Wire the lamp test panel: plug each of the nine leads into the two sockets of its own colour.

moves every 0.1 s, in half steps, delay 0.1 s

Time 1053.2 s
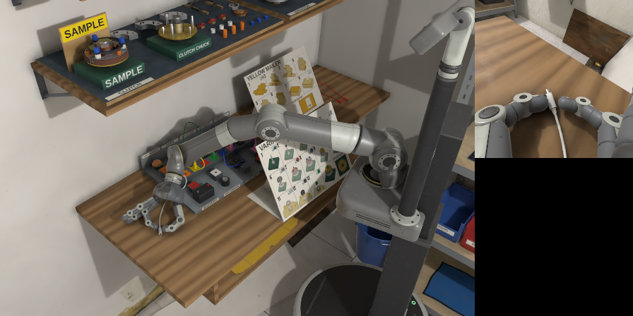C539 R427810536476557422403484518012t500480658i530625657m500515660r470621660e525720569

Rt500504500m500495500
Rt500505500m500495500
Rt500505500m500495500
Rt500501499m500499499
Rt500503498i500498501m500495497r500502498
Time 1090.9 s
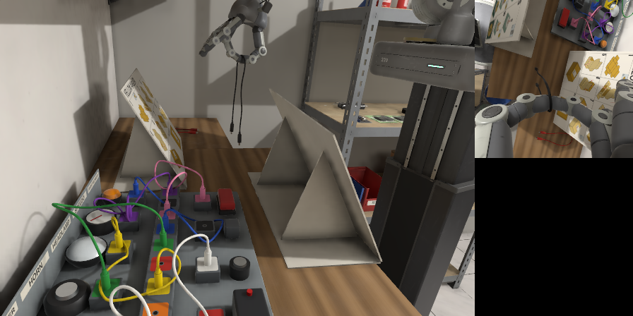C522 R502518488481594470412471463000t500484658i530609670m500503660r470598675e572387463

hold
hold
hold
hold
hold
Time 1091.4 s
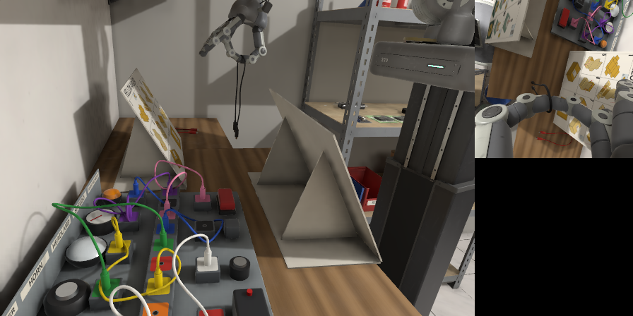C522 R502518488481594470412471463000t500484658i530609670m500503660r470598675e572387463

hold
hold
hold
hold
hold
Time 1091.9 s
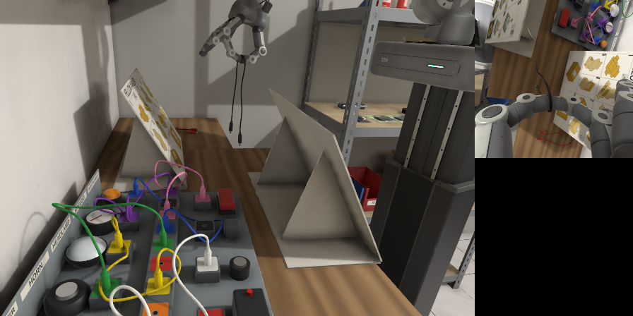C522 R502518488481594470412471463000t500484658i530609670m500503660r470598675e572387463

hold
hold
hold
hold
hold
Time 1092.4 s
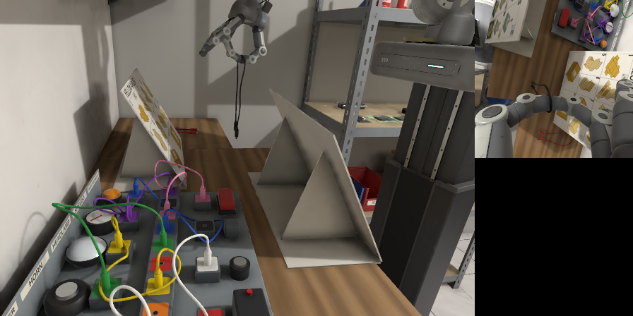C522 R502518488481594470412471463000t500484658i530609670m500503660r470598675e572387463

hold
hold
hold
hold
hold
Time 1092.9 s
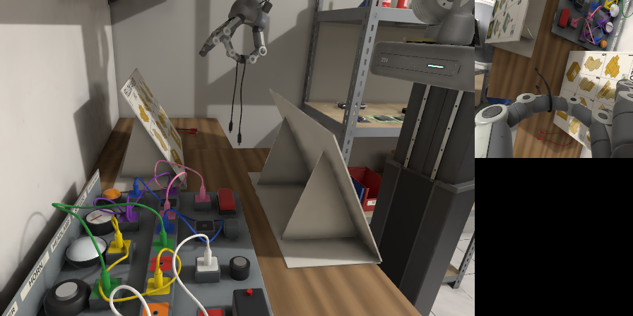C522 R502518488481594470412471463000t500484658i530609670m500503660r470598675e572387463

hold
hold
hold
hold
hold
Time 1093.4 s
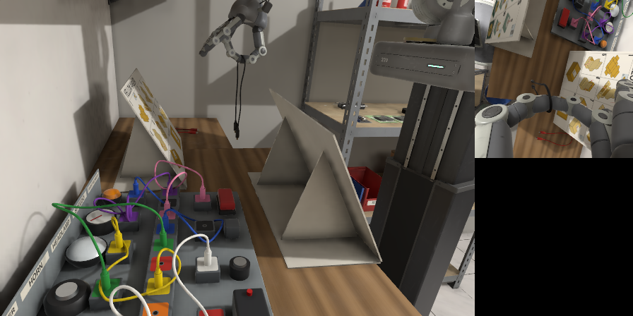C522 R502518488481594470412471463000t500484658i530609670m500503660r470598675e572387463

hold
hold
hold
hold
hold
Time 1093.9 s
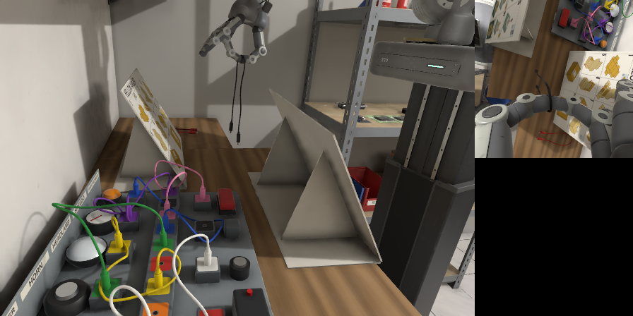C522 R502518488481594470412471463000t500484658i530609670m500503660r470598675e572387463

hold
hold
hold
hold
hold
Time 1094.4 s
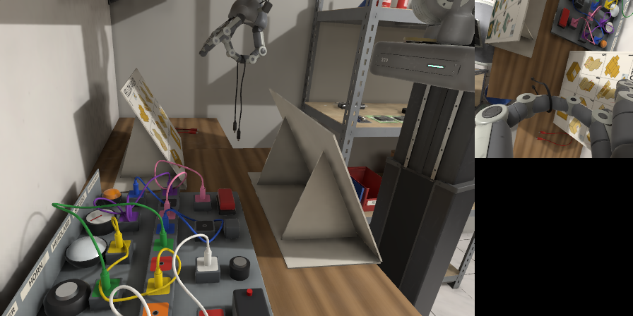C522 R502518488481594470412471463000t500484658i530609670m500503660r470598675e572387463

hold
hold
hold
hold
hold
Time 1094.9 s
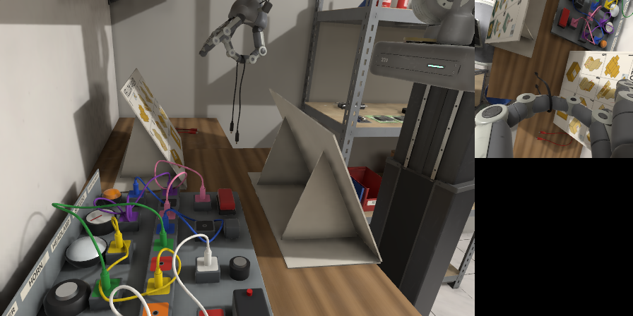C522 R502518488481594470412471463000t500484658i530609670m500503660r470598675e572387463

hold
hold
hold
hold
hold
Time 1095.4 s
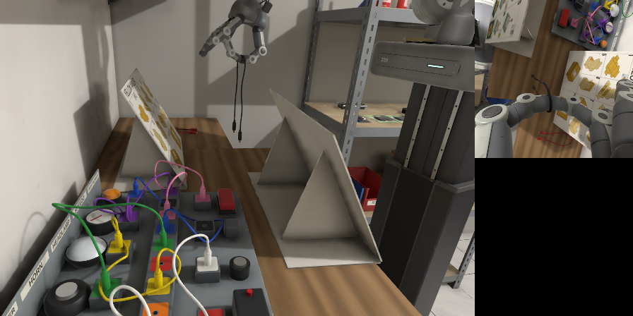C522 R502518488481594470412471463000t500484658i530609670m500503660r470598675e572387463

hold
hold
hold
hold
hold
